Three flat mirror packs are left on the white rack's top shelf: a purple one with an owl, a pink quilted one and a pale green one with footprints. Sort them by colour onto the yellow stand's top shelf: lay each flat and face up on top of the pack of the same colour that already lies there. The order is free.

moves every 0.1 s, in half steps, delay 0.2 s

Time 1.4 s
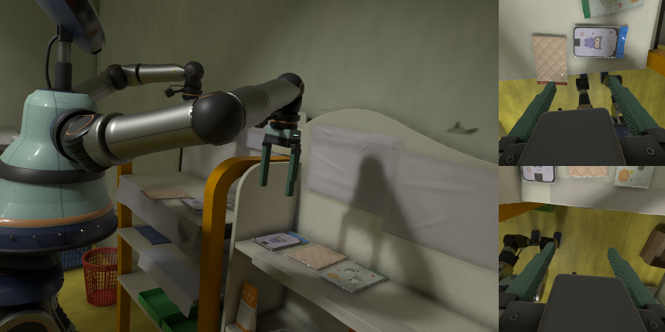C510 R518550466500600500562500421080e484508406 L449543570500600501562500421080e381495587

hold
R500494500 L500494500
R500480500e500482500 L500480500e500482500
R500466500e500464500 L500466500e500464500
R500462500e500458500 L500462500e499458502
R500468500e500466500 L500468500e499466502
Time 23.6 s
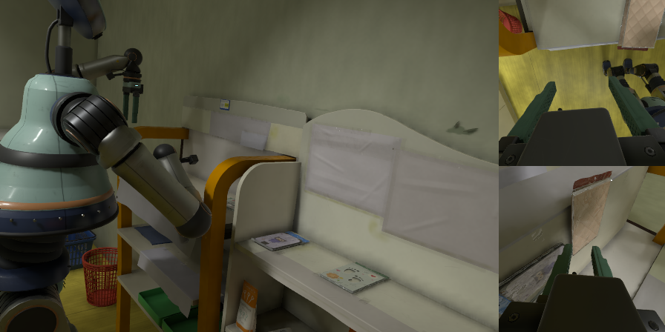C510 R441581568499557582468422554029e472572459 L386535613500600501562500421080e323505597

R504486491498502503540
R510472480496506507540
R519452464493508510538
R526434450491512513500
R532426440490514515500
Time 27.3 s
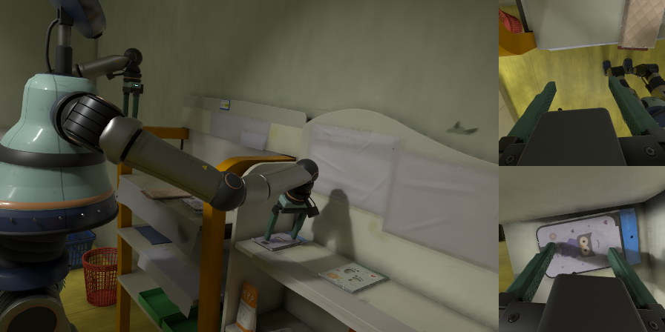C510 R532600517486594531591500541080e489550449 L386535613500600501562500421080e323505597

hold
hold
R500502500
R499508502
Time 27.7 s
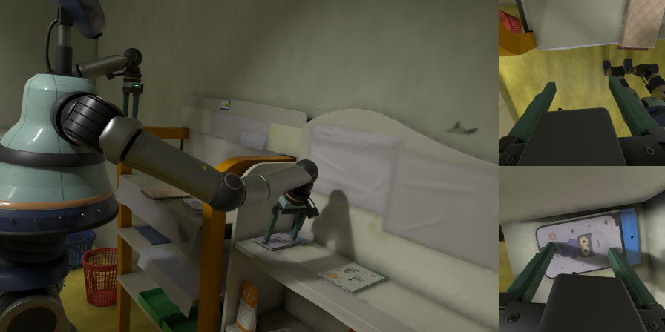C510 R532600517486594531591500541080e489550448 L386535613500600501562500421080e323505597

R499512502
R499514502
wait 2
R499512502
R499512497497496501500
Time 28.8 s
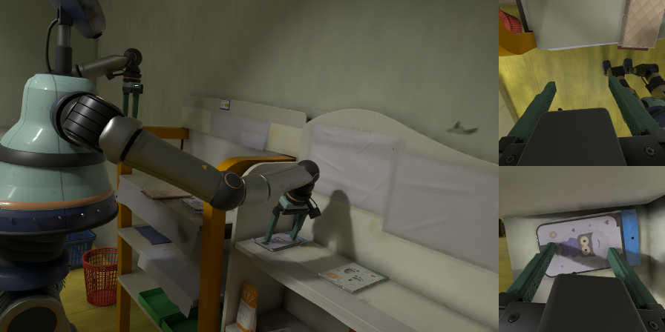C510 R531600515483594530587500550080e489550448 L386535613500600501562500421080e323505597

R494516465497464501500
R494516462497464501500
R492518464497462501500
R492518464497462501500
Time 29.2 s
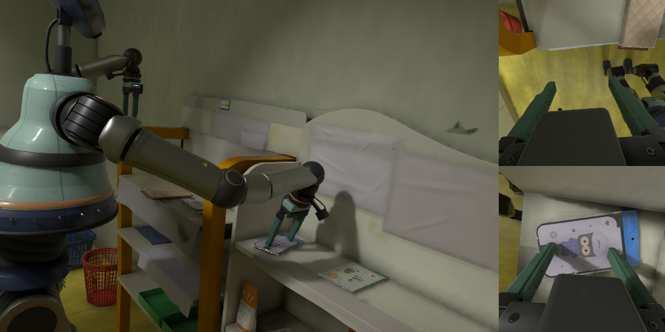C510 R530600508476594525572500570080e490548448 L386535613500600501562500421080e323505597

R491516466497462501500
R493516467497462501500
R492514468497462501500
R489514469497464501500
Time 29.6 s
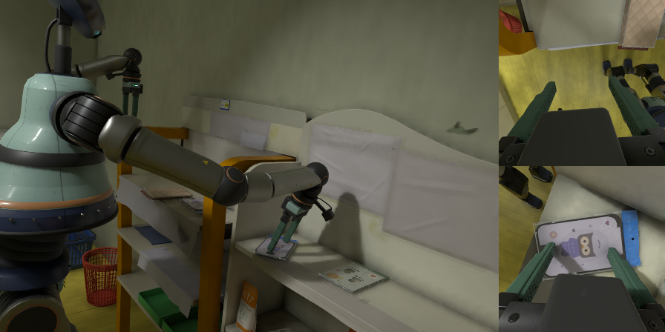C510 R529600502471594517550500587080e490546448 L386535613500600501562500421080e323505597

R489514469499462502500
R489512469499462502500
R491512470497462501500
R490510472498462499500
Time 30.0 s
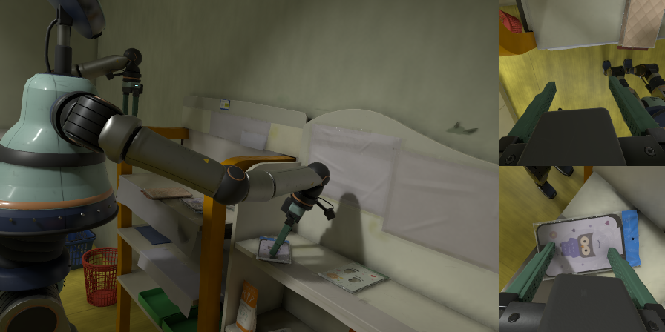C510 R527600496467594509525499597080e491546447 L386535613500600501562500421080e323505597

R489510473497464501500
R489508473499464502500
R490508475499464502500
R491508477499468502500
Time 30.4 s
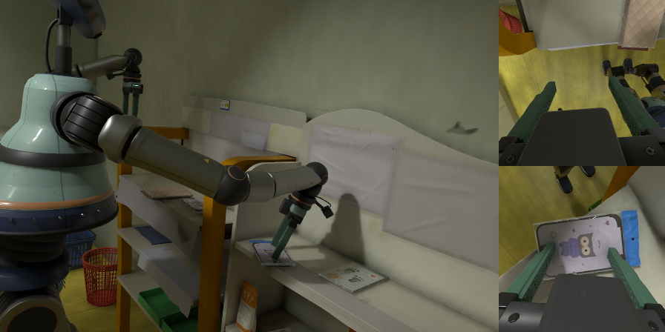C510 R525600491466594500498500600080e491546445 L386535613500600501562500421080e323505597

R492506483500476500500
R494506487498484499500
R497506493497492501500
R498506496499496502500
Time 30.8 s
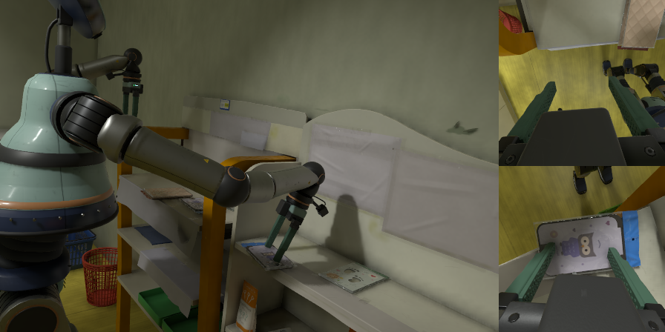C510 R523600487467594493478500597080e491546442 L386535613500600501562500421080e323505597

hold
hold
hold
R500498500
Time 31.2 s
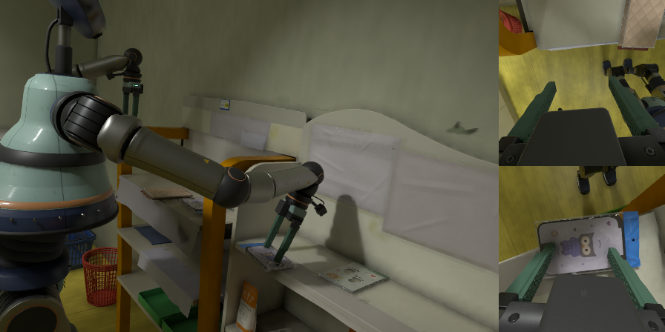C510 R523600487467594492475500597080e491546442 L386535613500600501562500421080e323505597

R498492499500500500494
R498480499e506484487
R498470499502502497494e508480481
R500474500507508490494
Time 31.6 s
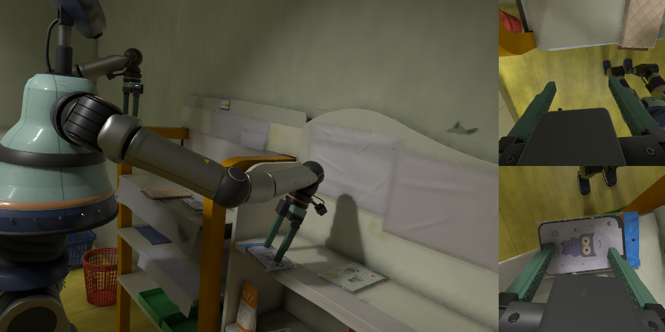C510 R523599487467594492475500597074e492545441 L386535613500600501562500421080e323505597

R497484501510512485494
R494492498513514480494
R492496497515516477494
R489498495516518475494
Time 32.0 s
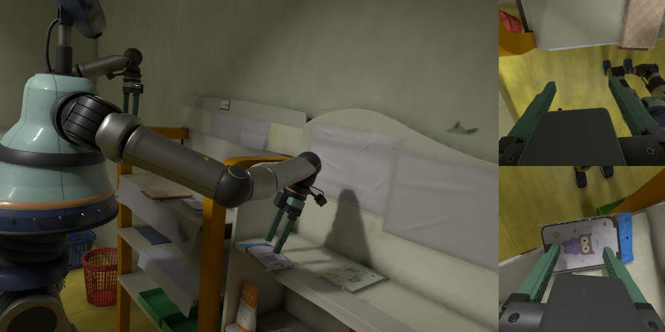C510 R522594487476597499481496598062e491545431 L386535613500600501562500421080e323505597

R484498495518520476494
R480498494518518476494
R480496494518518476494
R478496493518520476494
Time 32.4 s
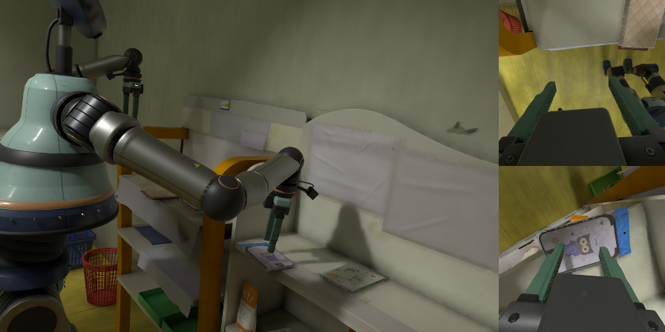C510 R520593485496599513494486599050e486546414 L386535613500600501562500421080e323505597

R477496492517520478494
R474498492519518479494
R474498492519518479496
R477500492520520480500
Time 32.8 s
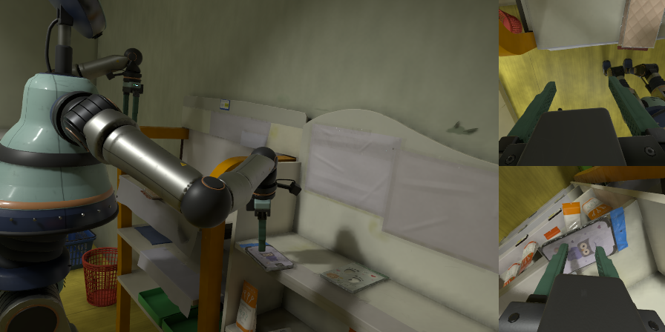C510 R515592484517595526504473596038e480542400 L386535613500600501562500421080e323505597

R477500492522518481500
R478500493523518479500
R480502494525518480500
R483504494527516484500
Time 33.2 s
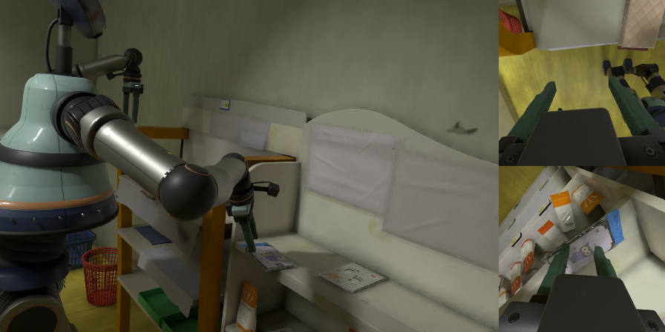C510 R510592482536586536512457590037e474534389 L386535613500600501562500421080e323505597

R487504494528514487500
R492504495528512487500
R495504497528512487500
R497506498528510490500
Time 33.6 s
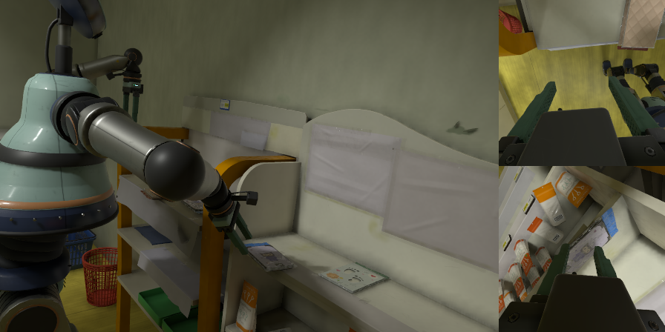C510 R506593481550572547515439578037e471526385 L386535613500600501562500421080e323505597

R499506497528508490500
R503508495530508491500
R505508496532506492500
R507508497532504492500
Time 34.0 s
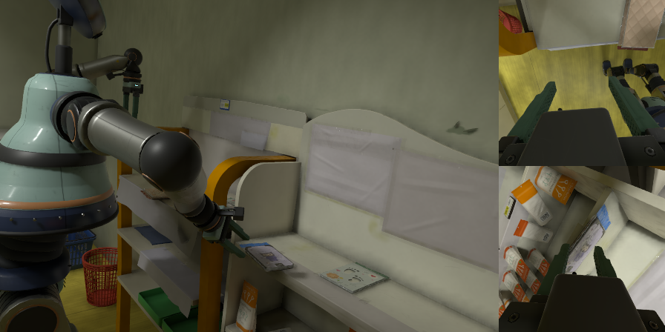C510 R505594480559557557514423562037e470525384 L386535613500600501562500421080e323505597

R508510495533504490500
R507512493533504490500
R504510493534502491500
R507512493535500490500
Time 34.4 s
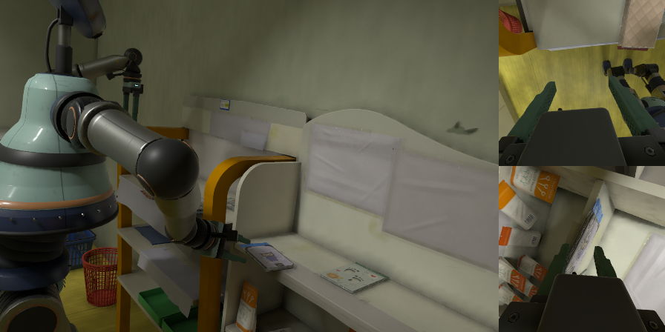C510 R506597479564538567510410541037e469530383 L386535613500600501562500421080e323505597

R508512491535500490500
R507512490534500491500
R504512491530500494500
R503510492525498495500
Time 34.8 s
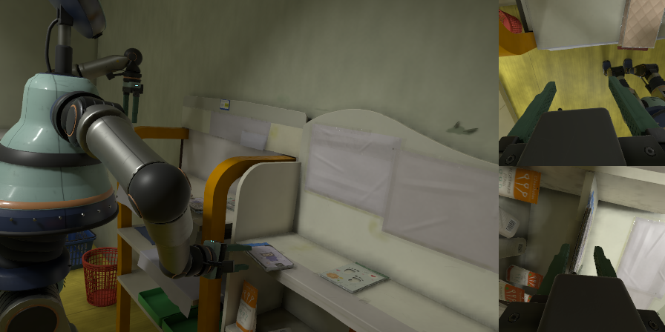C510 R508600477566515573504401517037e466540384 L386535613500600501562500421080e323505597

R501506496517498497500
hold
hold
hold
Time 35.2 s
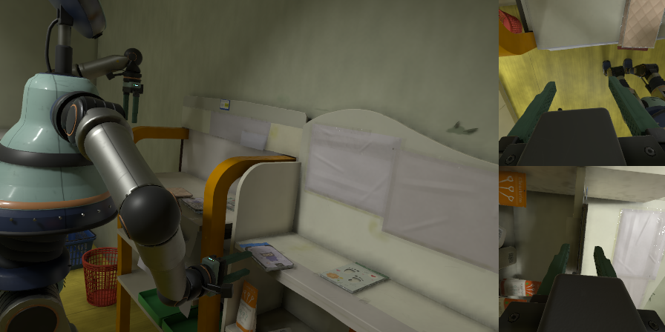C510 R508602475566501575501400500037e464546384 L386535613500600501562500421080e323505597

R507500507
R515500517
R526502529501500498500
R532502535
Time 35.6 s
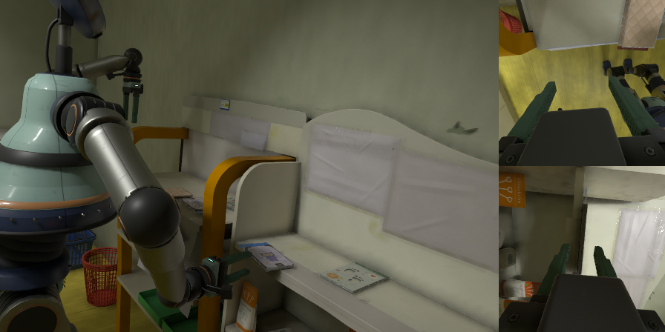C510 R509602476566501575501400501037e464547385 L386535613500600501562500421080e323505597

R528500530
R518500519
R508500510
hold
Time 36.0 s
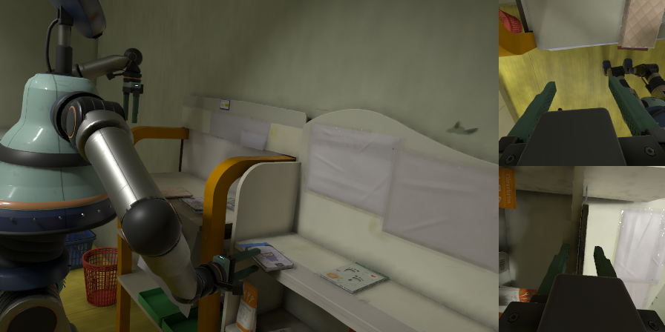C510 R515602483566500575500400500037e465552388 L386535613500600501562500421080e323505597

R500500500
R500500500500500500494
hold
R500500500500500500494
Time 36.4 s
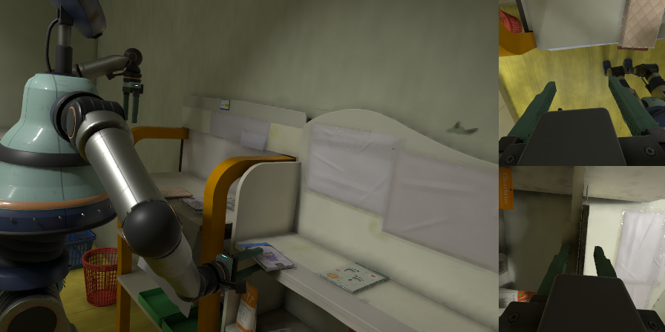C510 R516602484566500575500400500034e465552388 L386535613500600501562500421080e323505597

R500500500500500500494
R500500500500500500494
R500500500500500500494
R500500500500500500494
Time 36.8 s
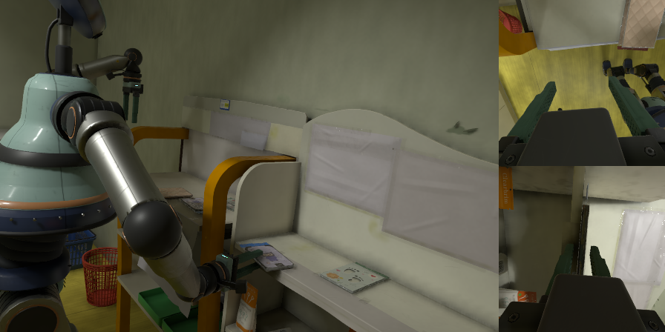C510 R516602484566500575500400500022e465552388 L386535613500600501562500421080e323505597

R500500500500500500494
R500500500500500500494
R500500500500500500496
R500500500500500500497
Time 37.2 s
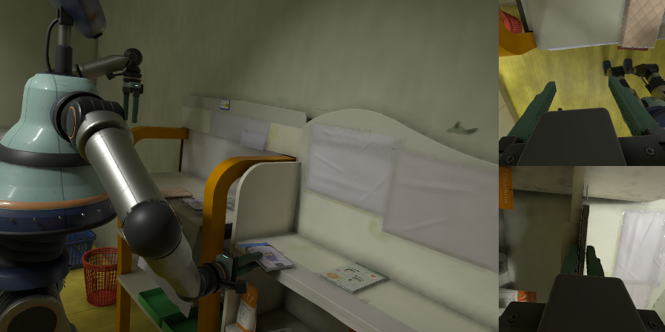C510 R516602484566500575500400500011e465552388 L386535613500600501562500421080e323505597

hold
R500500500500500500497
hold
R500500500500500500497
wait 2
R499492497
R499480497500502500500
R508456498504504501500
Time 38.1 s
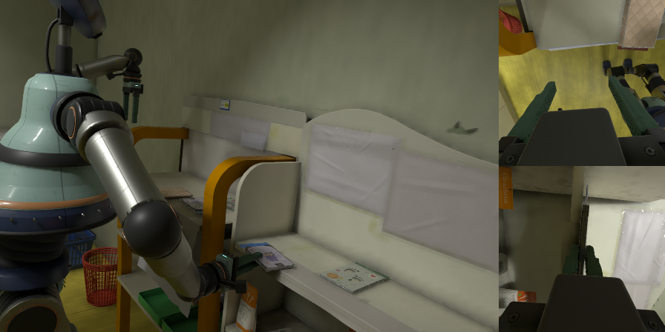C510 R516601483566500575500400500010e465552388 L386535613500600501562500421080e323505597

R518432498510506499500
R529412500513508499500
R534400503514508500500
R534394506516508501500
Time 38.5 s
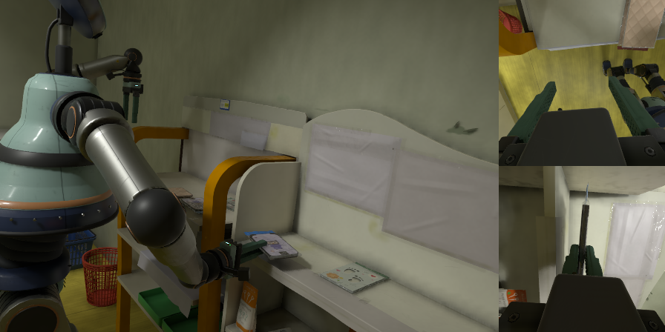C510 R520588483569496572500400494010e467545386 L386535613500600501562501421080e323505597

R529396510516510501500
R525394514514510500500
R517396518514506500500
R506400528514504500500
